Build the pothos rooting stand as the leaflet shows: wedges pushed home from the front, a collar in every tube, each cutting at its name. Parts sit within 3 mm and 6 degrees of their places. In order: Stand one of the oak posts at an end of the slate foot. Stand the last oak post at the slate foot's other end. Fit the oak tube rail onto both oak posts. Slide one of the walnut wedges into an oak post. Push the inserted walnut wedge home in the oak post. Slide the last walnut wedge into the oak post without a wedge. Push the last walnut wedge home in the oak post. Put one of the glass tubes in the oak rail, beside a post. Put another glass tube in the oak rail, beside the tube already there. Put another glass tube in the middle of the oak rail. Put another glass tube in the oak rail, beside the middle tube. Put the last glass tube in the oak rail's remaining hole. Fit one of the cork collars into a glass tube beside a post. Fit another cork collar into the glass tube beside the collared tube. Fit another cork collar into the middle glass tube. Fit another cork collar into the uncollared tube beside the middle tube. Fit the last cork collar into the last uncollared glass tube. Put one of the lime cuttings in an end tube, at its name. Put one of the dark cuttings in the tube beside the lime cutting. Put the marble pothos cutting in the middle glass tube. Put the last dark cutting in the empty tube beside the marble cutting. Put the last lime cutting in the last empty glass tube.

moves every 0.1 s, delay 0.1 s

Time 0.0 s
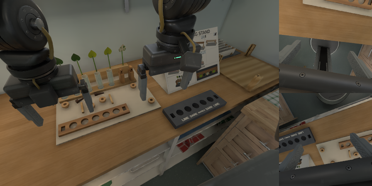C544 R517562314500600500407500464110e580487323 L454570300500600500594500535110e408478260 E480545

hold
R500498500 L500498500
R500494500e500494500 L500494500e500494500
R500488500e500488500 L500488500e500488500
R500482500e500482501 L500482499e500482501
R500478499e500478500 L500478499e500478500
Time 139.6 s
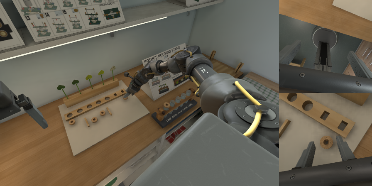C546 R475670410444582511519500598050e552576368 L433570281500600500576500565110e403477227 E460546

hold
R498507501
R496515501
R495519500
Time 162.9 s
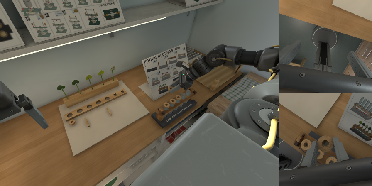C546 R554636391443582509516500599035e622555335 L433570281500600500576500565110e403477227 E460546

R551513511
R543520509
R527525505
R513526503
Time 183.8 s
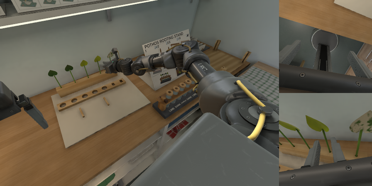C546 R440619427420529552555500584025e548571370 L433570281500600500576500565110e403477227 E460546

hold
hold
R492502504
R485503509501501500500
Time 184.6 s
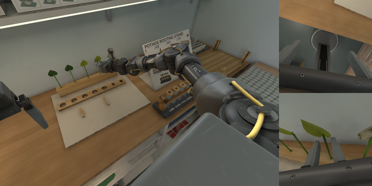C546 R432621432420528553555499583025e538574368 L433570281500600500576500565110e403477227 E460546

R499500502
hold
R500500500
R499500500500500500474
hold
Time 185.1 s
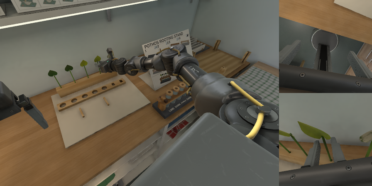C546 R431621432420528553555499583025e537574368 L433570281500600500576500565110e403477227 E460546

R500500500
hold
hold
hold
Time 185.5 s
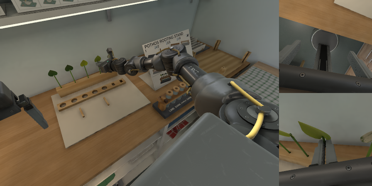C546 R431621433420528553555499583004e537574368 L433570281500600500576500565110e403477227 E460546

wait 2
R500487499e502486503
R501472499e508478505
R501456498
R503449497
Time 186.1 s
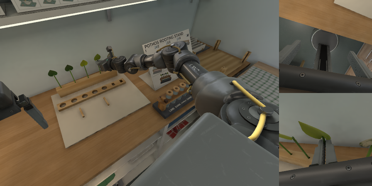C546 R432615432420528553556499583004e540567370 L433570281500600500576500565110e403477227 E460546

R511448492500499500500
R521453487
R533461480
R541467475500498500500
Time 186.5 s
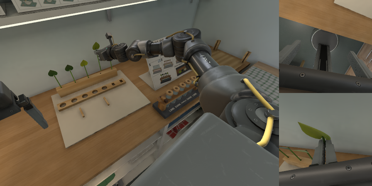C546 R437595429420528553555499583004e553556371 L433570281500600500576500565110e403477227 E460546

R547474472e556481492 Le500500500
R548477471499498499500
R549481471
R550483472
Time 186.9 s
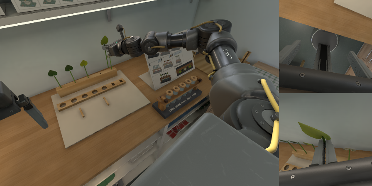C546 R455585418419529552554499584004e575550367 L433570281500600500576500565110e403477227 E460546

R551485473
R552485474
R553487474499499500500
R553488473
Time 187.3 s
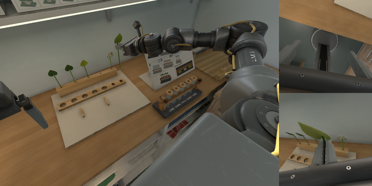C546 R476579408419529551554499584004e597550358 L433570281500600500576500565110e403477227 E460546

R552489472
R552490472
R552493472
R552495471499499499500e544516451
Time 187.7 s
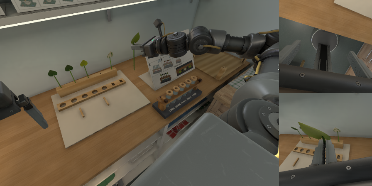C546 R497575397419530551553499585004e616553342 L433570281500600500576500565110e403477227 E460546

R552498470
R552501469
R552507470
R550511471e529521436
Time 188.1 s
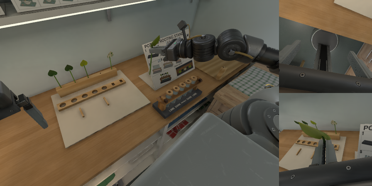C546 R517574385419530550553499585004e632560320 L433570281500600500576500565110e403477227 E460546

R547519472e523520436
R542525476499500500500e517520440
R530531483
R516528491
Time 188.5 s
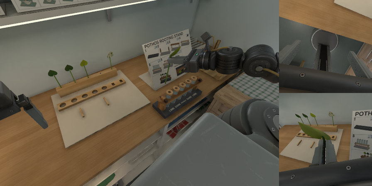C546 R535582375419531550553500585004e639568297 L433570281500600500576500565110e403477227 E460546

R506520497
hold
hold
hold
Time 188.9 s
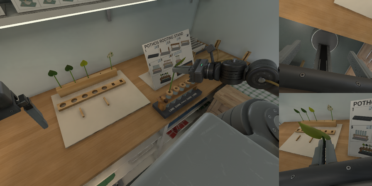C546 R538588373419531550553500585004e639570294 L433570281500600500576500565110e403477227 E460546

hold
R501502499
R501505500500499499500
R501510500
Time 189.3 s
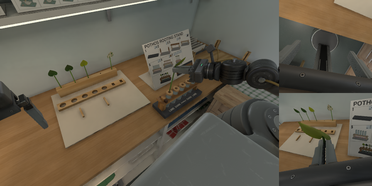C546 R538589373419531550552500585004e639570294 L433570281500600500576500565110e403477227 E460546

R500515500
R500523500
R499529500e497516498
R499537501
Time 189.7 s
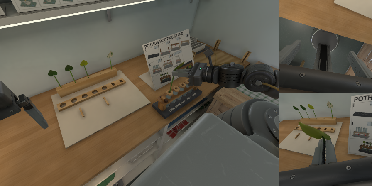C546 R538596373419532549552500586004e639573294 L433570281500600500576500565110e403477227 E460546

R499541501
R500543501
R500539500
R501531498e496516497
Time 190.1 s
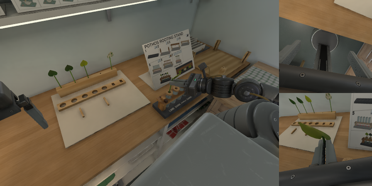C546 R538612374419532549552500586004e637580294 L433570281500600500576500565110e403477227 E460546

R501522497
R501513497
R501507499
hold
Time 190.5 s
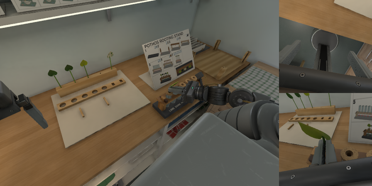C546 R538620373419532549552500585004e636583293 L433570281500600500576500565110e403477227 E460546

R500501500
hold
hold
R500501500500500500518
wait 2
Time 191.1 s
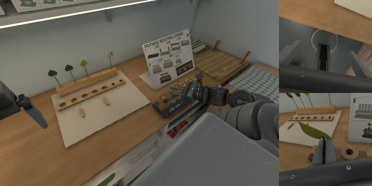C546 R539621373419532549552500585015e636583293 L433570281500600500576500565110e403477227 E460546

hold
R505497496
R516494490
R527491485500500500504
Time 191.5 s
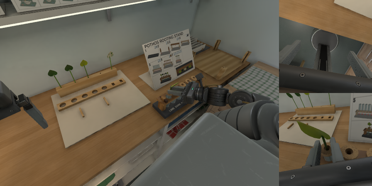C546 R541620372419532549552499585022e637582290 L433570281500600500576500565110e403477227 E460546

R536487482499500500500
R535484489499500499500e508477472
R527481503498499497500e505478493
R512480522497499496500
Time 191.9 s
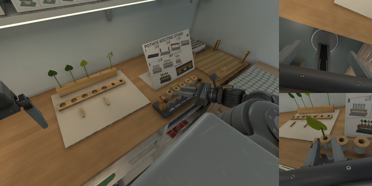C546 R554614368419534549552500586026e640573281 L433570281500600500576500565110e403477228 E460546

R498479537497498494500
R485480546497499494500
R475480548497499494500
R467483545497499495500e485486564
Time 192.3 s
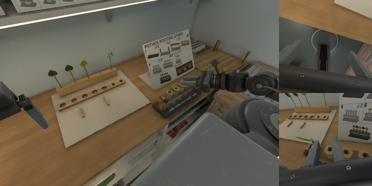C546 R551607381421541546550500587026e639565299 L433570281500600500576500565110e403477227 E460546

R460485540498499495500e480489563
R453489532498500496500
R448491523499501497500
R444494515
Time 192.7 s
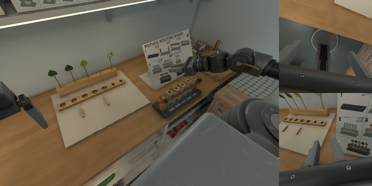C546 R535602396423547543549500587026e630560323 L433570281500600500576500565110e403477227 E460546

R441497508
R440499502501501500500
R440500498501502501500
R440501497
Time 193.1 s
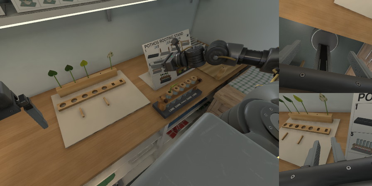C546 R508600399424547545550499586026e617555341 L433570281500600500576500565110e403477227 E460546

R441501497501501502500
R441501498502501502500e452491539
R440501499502502503500e449492537
R440501500502502503500e446494534
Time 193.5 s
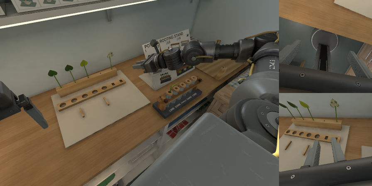C546 R488601398424545546551499586026e599551356 L433570281500600500576500565110e403477227 E460546

R440503500502501503500e444497530
R441505500502501503500e443500526
R441506501503501503500e440505523
R441509501503501503500e440508519
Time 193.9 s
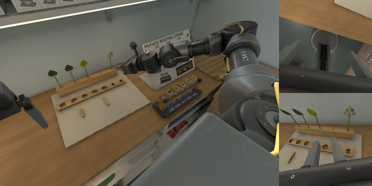C546 R464603398423541549553499585026e576551367 L433570281500600500576500565110e403477227 E460546

R442510501503501503500
R441512500502501504500
R442514501502501504500
R444516501502501503500
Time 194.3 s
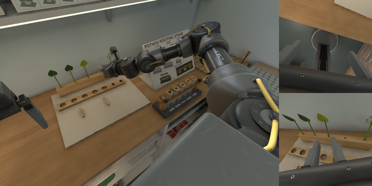C546 R441607399422536551554499584026e552557371 L433570281500600500576500565110e403477227 E460546

R444517502503501503500e441519498
R445518504502500503500e443519494
R445518507502500503500e443520490
R451516510
